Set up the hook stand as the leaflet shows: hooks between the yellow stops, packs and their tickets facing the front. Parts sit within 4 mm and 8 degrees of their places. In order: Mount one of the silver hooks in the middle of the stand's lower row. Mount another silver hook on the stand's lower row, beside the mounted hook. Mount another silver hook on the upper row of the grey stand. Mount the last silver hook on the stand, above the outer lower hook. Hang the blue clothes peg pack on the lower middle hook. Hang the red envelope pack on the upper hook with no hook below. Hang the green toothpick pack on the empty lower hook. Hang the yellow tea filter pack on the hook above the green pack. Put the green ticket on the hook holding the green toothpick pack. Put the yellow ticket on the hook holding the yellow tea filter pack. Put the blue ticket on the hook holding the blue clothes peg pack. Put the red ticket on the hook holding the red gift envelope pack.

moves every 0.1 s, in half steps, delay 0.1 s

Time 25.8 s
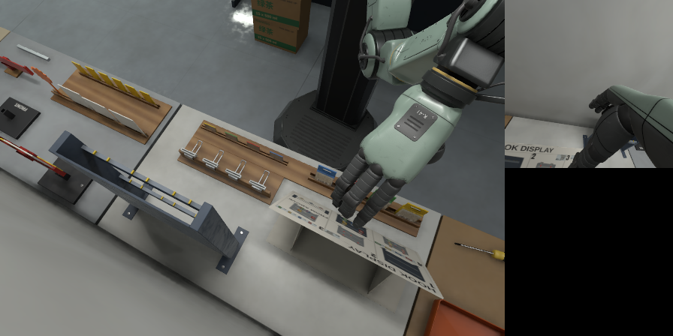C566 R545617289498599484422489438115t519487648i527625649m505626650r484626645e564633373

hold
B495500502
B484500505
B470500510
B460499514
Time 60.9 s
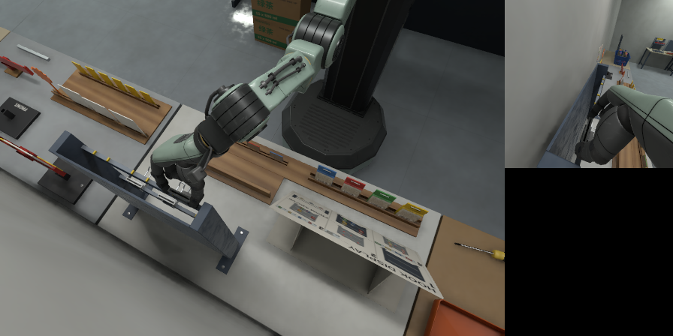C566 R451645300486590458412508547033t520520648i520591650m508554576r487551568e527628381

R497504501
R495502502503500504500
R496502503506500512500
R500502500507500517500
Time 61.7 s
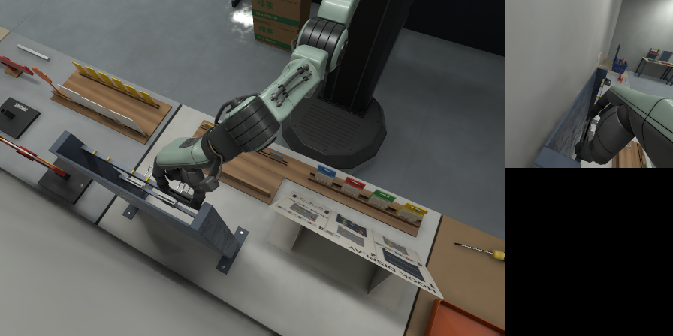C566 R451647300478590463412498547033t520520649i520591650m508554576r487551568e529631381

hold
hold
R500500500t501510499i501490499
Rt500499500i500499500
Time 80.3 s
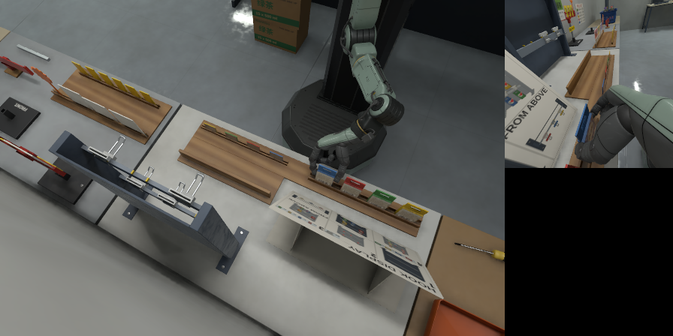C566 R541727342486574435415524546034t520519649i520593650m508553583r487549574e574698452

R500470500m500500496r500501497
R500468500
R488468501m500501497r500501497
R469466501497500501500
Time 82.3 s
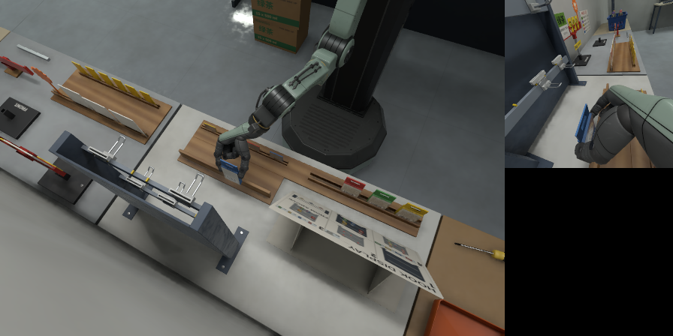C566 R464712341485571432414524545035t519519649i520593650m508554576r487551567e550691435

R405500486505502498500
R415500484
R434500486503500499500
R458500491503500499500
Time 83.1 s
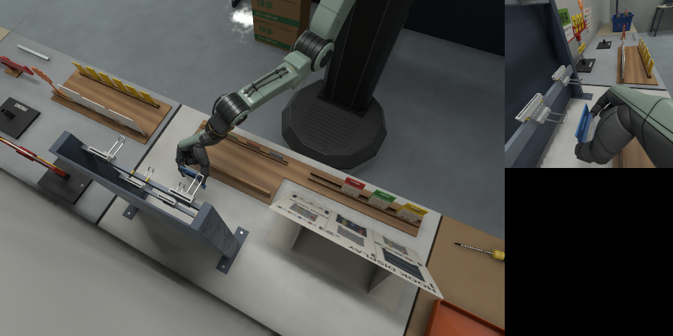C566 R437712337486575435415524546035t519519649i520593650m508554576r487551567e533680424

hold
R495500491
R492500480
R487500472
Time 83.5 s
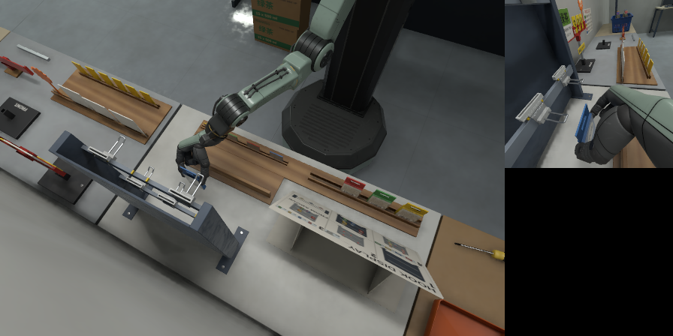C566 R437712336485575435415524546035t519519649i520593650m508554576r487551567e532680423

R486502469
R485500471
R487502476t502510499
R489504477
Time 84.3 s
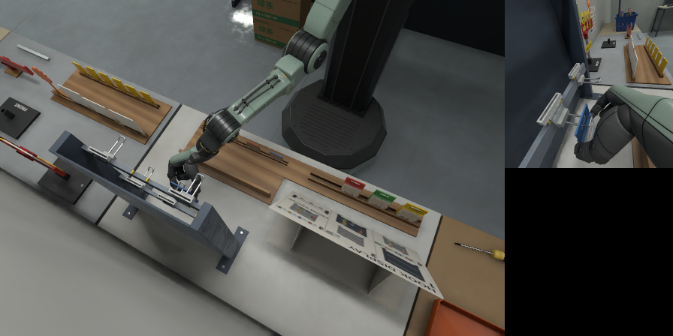C566 R431714324486575435415524546035t521519649i520593650m508554576r487551567e525670413

R493500488
R496502494
R499504497
hold
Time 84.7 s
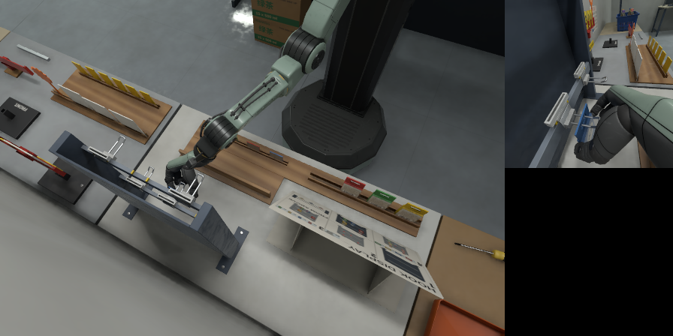C566 R430715322486575435415524546035t521519649i520593650m508554576r487551567e524668412

Rt500511499
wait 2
Rt500505500i501495500
Rt500499500i500499500
Ri500501500
Rt500499500
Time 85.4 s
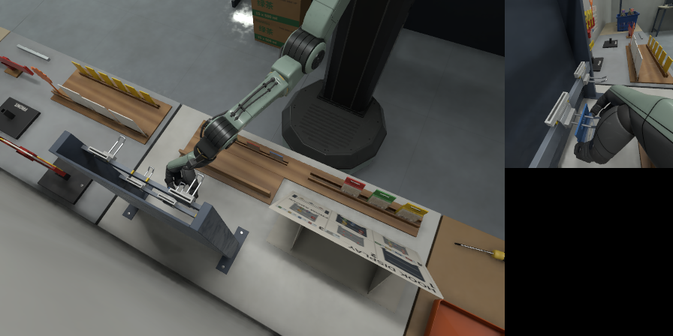C566 R430715322485575435415524546037t521518649i520594650m508554576r487551567e524667411

Ri500501500
Rt500499500i500501500
Rt500496500i500504500
hold
Rt500498500m500499503r500499502
Rm500498508r500498506
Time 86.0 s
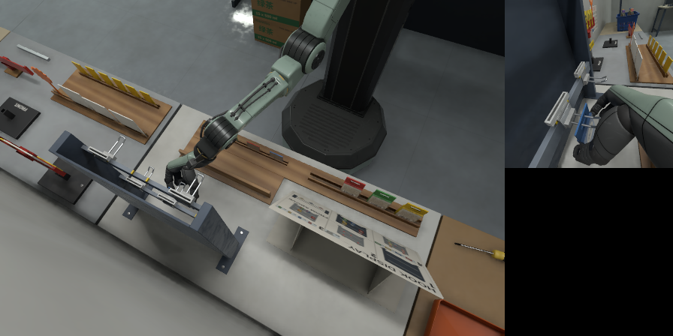C566 R430715322485575435415524546043t521514649i520598650m508554576r487551567e524668411

R504498506t499500500m500498509r500497508
R507498517m500499508r500498508
R519498534m500500506r500500506
R534496549r500500504
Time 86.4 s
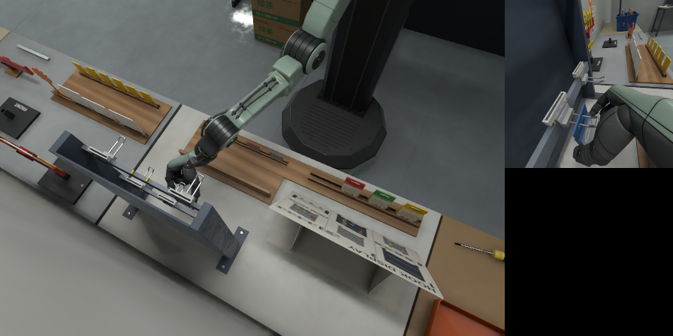C566 R430715324485575435415524546042t520514649i520599650m508552585r487548575e525669413

R551494555r500500503
R574492549m500500501
R593492533
R601494515500500500500
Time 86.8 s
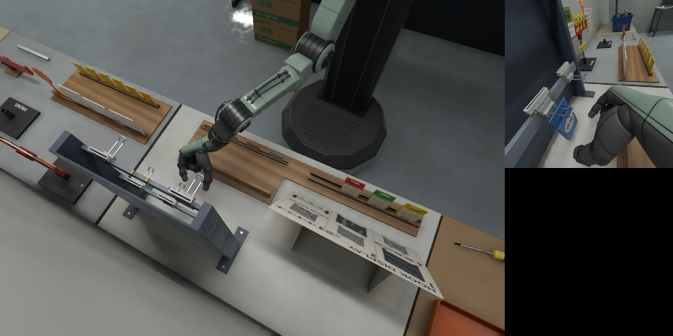C566 R442714334485575435415524547043t520514649i520599650m508552589r487548580e535681423

R605494504497500501500
R606496500
R606496500
R606494500498500499500
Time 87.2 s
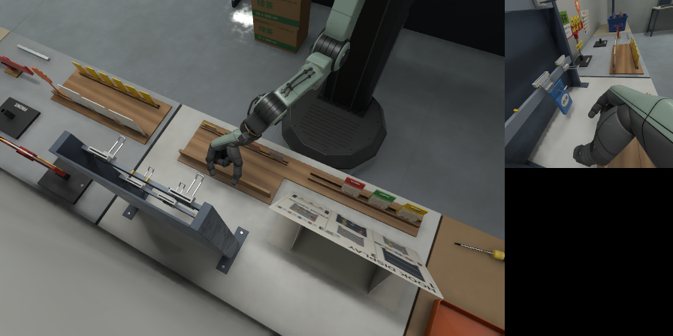C566 R464712337484574434415523547043t520514649i520599650m508552589r487548580e549689431

R606494500
R606494500498498499500
R606494500498498499500
R606494500497498501500
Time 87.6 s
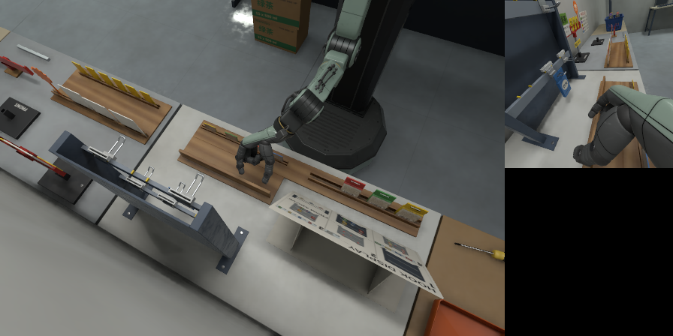C566 R487711337484573433415524547043t520514649i520599650m508552589r487548580e559693437

R606494500
R606494500498500499500
R607494498498500499500
R606496500
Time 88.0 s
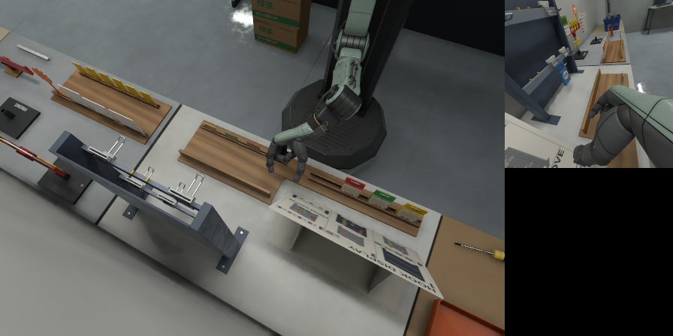C566 R510709337483572432415523546043t520514649i520599650m508552589r487548580e567696442

R606494500498498499500
R606494500
R606496500498498499500
R606500500
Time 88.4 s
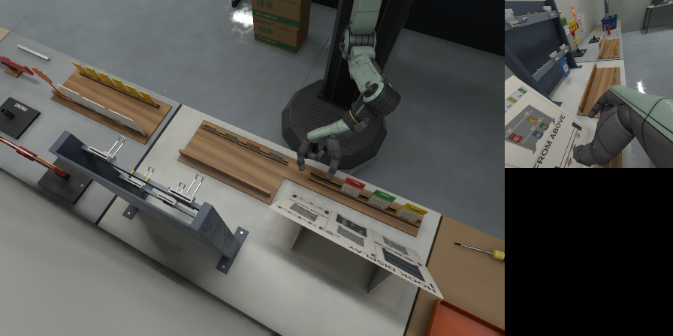C566 R533708337483571431414524546043t520514649i520599650m508552589r487548580e573696444

R605506499498500499500
R596510499
R580514500
R555512500
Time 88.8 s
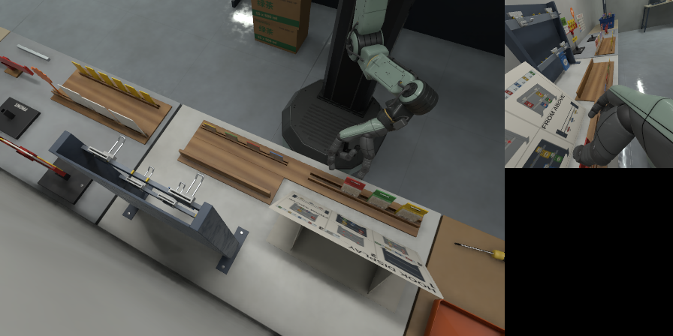C566 R555709337482570431414524546043t520514649i520599650m508552589r487548580e578696443

R534508499
hold
hold
hold
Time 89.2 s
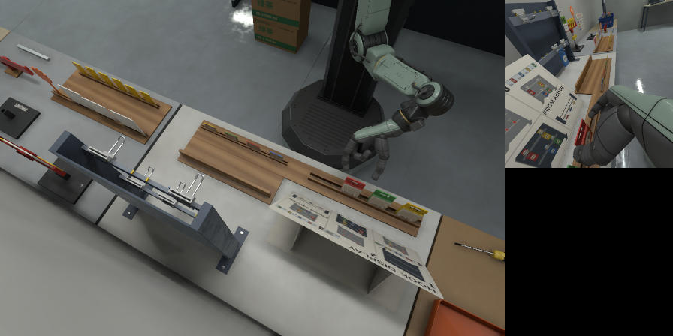C566 R563710337483570431414524546043t520514649i520599650m508552589r487548580e580696443

R499510497t500498500i500502500
R497522492503500499500
R495538487505500498500
R493550483505500498500
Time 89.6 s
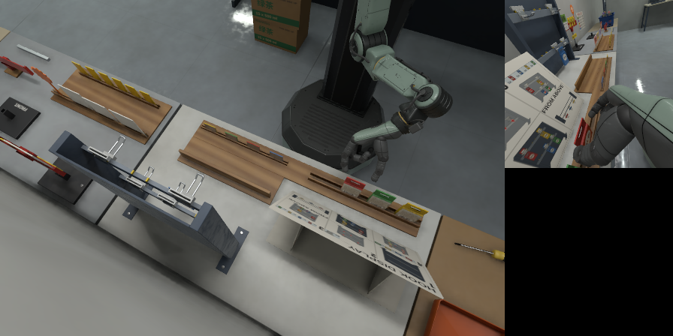C566 R563714336483571431414524546045t520512649i520600650m508552589r487548580e580696442

R493556483505498498500
R492554485506498496500
R493542488
R495528491
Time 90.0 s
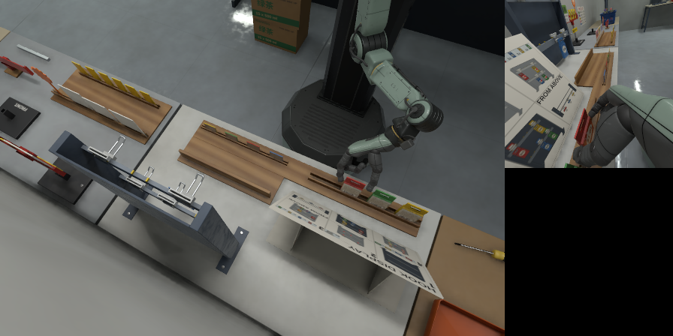C566 R561725333485574434415524546045t519512649i520600650m508552589r487548580e579695441

R500512496501500498500
R500502500
hold
hold
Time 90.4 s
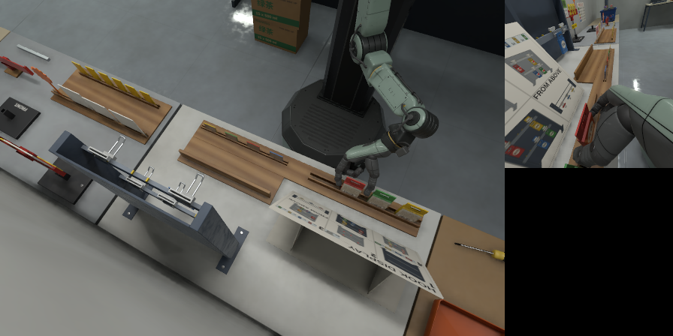C566 R561728331486574435415524547045t519512649i520600650m508552589r487548580e579695440

R500500500t500502500i500499500
Rt500505500i500495500
hold
Rt500505500i500495500
Rt500504500i500495500
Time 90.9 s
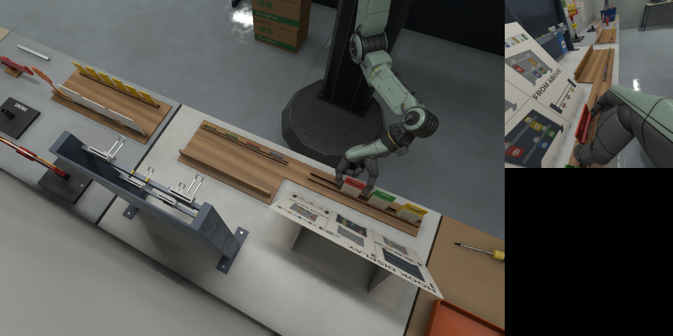C566 R561728331486575435415524546039t520516649i520596650m508552589r487548580e579695440

Rt500504500i500495500
Rt500501500i500498500
Rt501505499i501495499m500500498r500500498
Rt501509499i501491499m500500496r500500496
Rt501510499
Rt500511499i501489499m500500496r500500496
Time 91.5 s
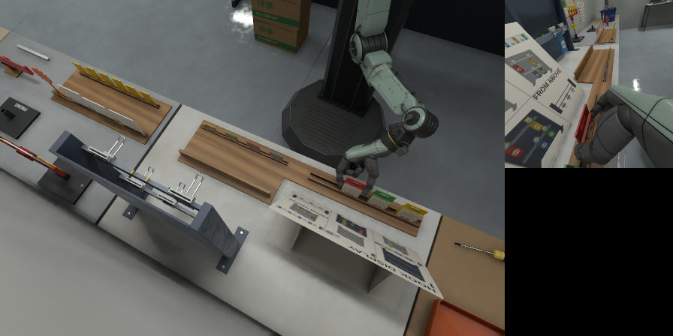C566 R561728331486575435415524546035t520518649i520593650m508552587r487548578e579695440

R500492500m500500496r500500497
R500484500m500500496r500500497
R500476500m500500496r500501497
R500472500
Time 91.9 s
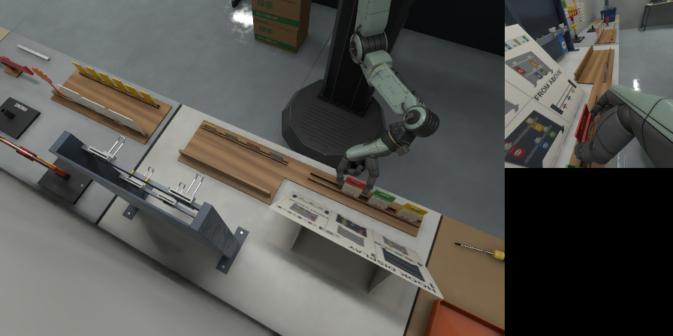C566 R561727331486575435415524546035t520519649i520593650m508552582r487548574e579695440

R500468500m500500496r500501497
R496466500
R480462499497500501500m500501497r500501497
R458460500496500503500
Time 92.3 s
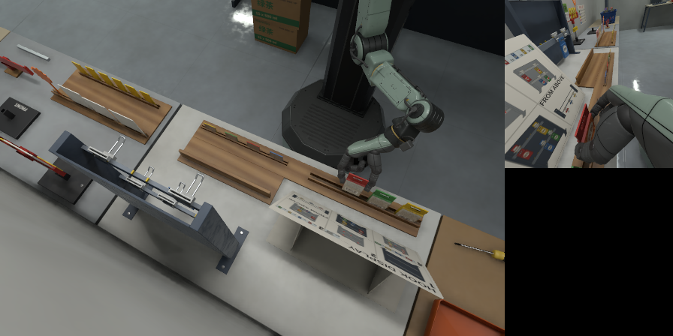C566 R560719331486574435415525546035t520519649i520593650m508552577r487549570e579695438

R436450500494500504500
R422442500494500504500m500501499r500502499
R414442499
R411444495
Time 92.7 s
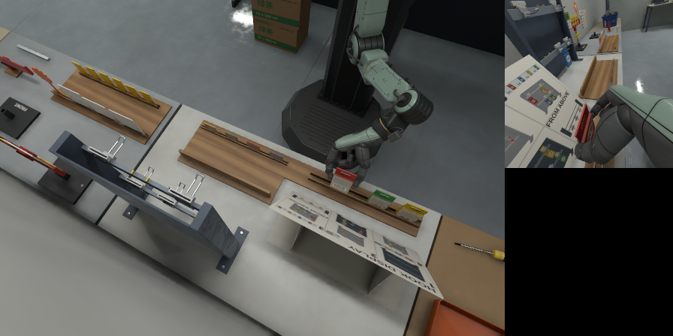C566 R548709331485572432414525545035t520519649i520593650m508553576r487551568e576695438

R410446493499502502500
R410446493
R410446494
R410446494
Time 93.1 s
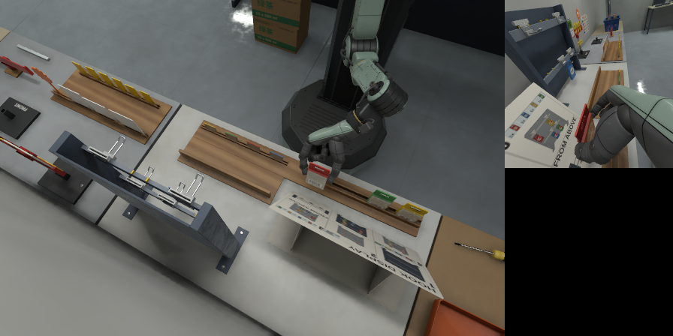C566 R528697330484572432414524545035t520519649i520593650m508554576r487552567e571693433

R410446494
R410446494
R410446494
R410448494
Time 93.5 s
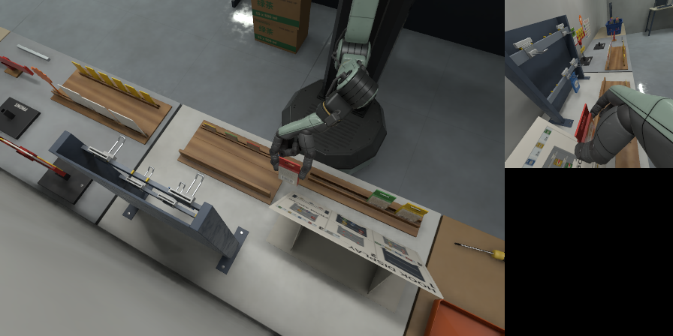C566 R508685329484572432414524545035t520519649i520593650m508554576r487552567e563689425

R410448494
R409450492500500500500
R406454488
R405458486503500499500
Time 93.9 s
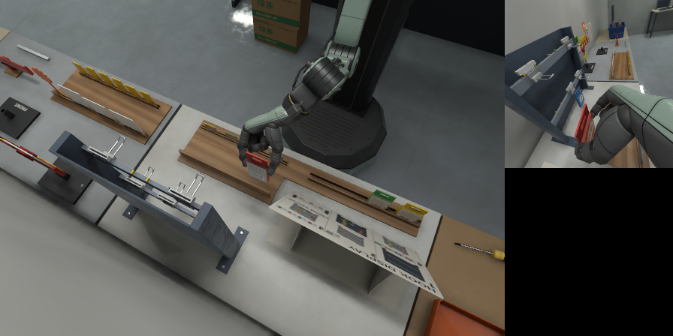C566 R487674328485572432414525545035t520519649i520593650m508554576r487552567e551683416

R410466484505500498500
R419474484
R442482488503502499500
R466488493
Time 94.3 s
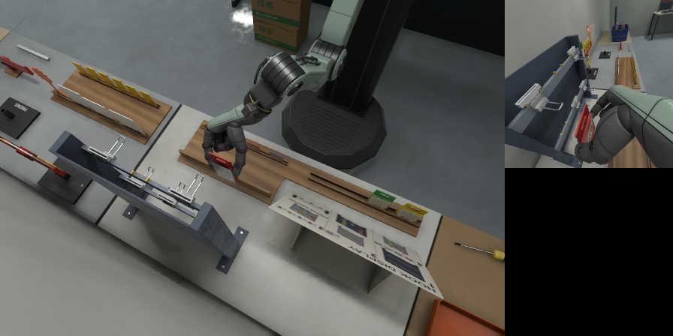C566 R468666325486574434415525546035t520519649i520593650m508554576r487552567e538674408

R487494496
hold
hold
hold
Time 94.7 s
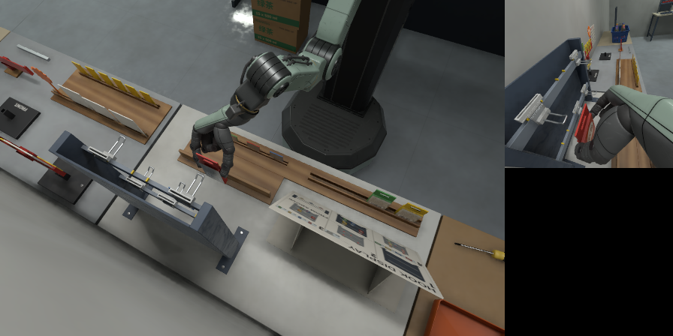C566 R463665324486574435415525547035t520519649i520593650m508554576r487552567e536671407

R495500491502500501500
R492500480
R489500472502502501500
R486500469
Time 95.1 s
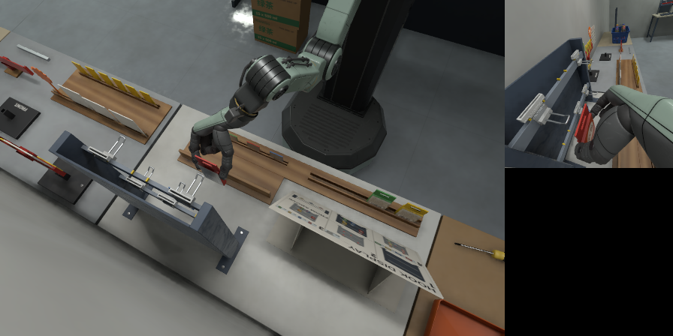C566 R462665322486575435415524547035t520519649i520593650m508554576r487552567e535669405

R487500472
R487502476
R489506477
R487508476
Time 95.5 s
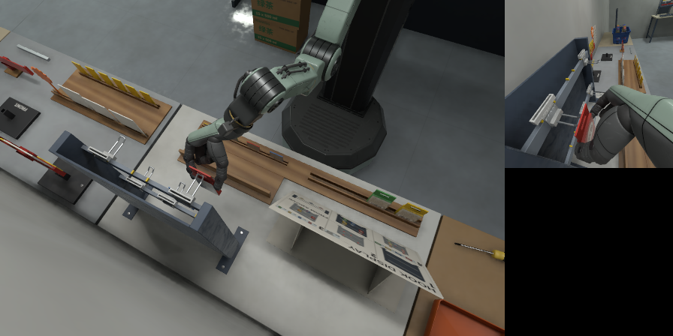C566 R459666316485575436415523548035t520519649i520593650m508554576r487552567e533665401

R489506477
R490504480
R491502482
R493502488
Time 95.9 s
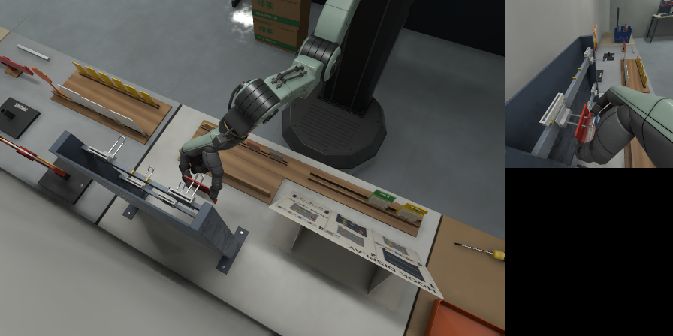C566 R456667310485575436415523548035t520519649i520593650m508554576r487552567e532662399

R496502494
R498502499
hold
hold
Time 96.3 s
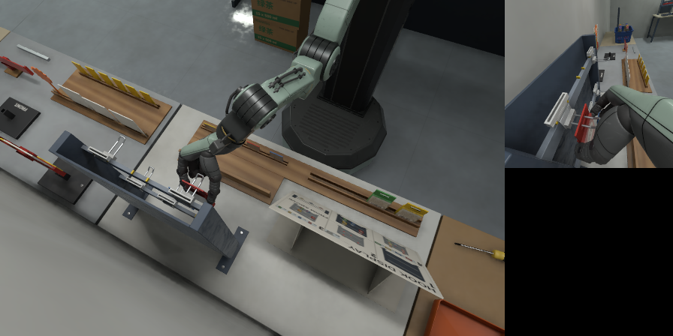C566 R455668309485575436415523548035t520519649i520593650m508554576r487552567e532661398

R500500500
hold
Rt501508499i501492499
Rt500503500i500497500
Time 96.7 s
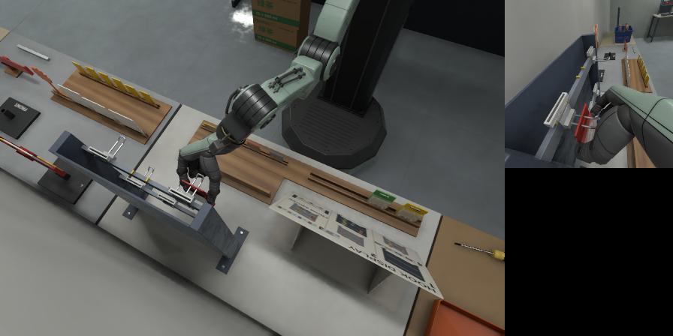C566 R455668309485575436415523548036t520518649i520594650m508554576r487552567e532661398

Rt500499500i500501500
hold
Rt500499500i500501500
Rt500499500
Rt500497500i500503500
Rt500496500i500504500
Rt500497500i500503500m500500501r500499501
Rt500499500m500499506r500498506
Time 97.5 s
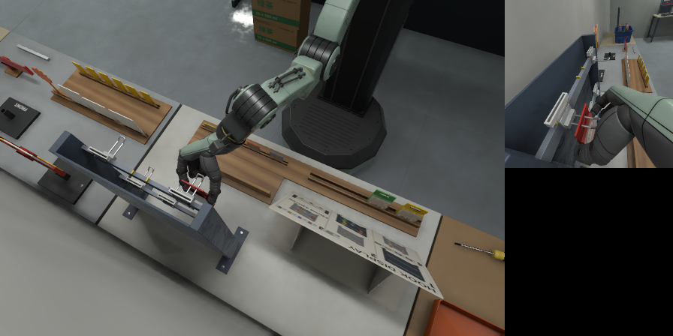C566 R455668309485575436415523548042t520515649i519597650m508554576r487552567e532661398

R502500501m500498509r500497508
R506500512m500498509r500497508
R515498525m500500507r500499506
R529498545m500500505r500500504
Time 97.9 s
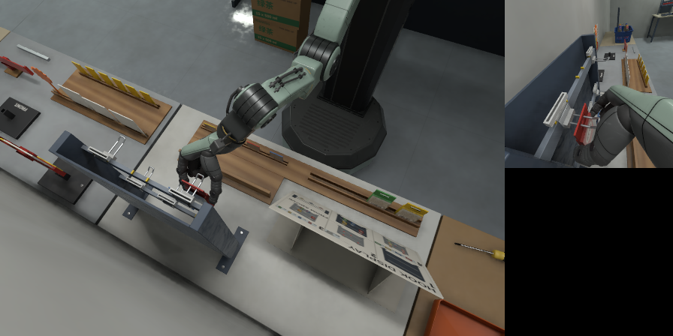C566 R456668310485575436415523548042t520514649i519598650m508552584r487549575e532661399

R547500560
R568510557m500500502
R587522541r500500501
R596532522498498499500
